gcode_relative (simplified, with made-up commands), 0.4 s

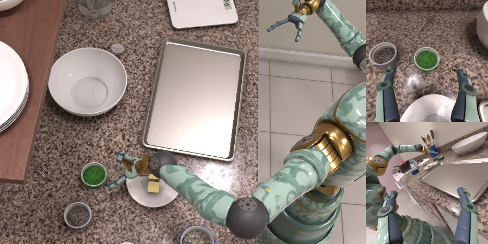R 382 -100 135, -18 98 -10, 91 13 -39, 83, tips 0 -50 96, 0 49 97. L 361 540 89, 59 45 -67, 61 -80 0, 83, tips 0 50 96, 0 -49 97. Camera -59 804 1337, 30 -35 -89, -64 -76 9

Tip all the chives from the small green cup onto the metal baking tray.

T1 G91 G1 X-0.2 Y-0.6 Z-5.2
T2 G91 G1 X0.2 Y-0.2 Z-5.2
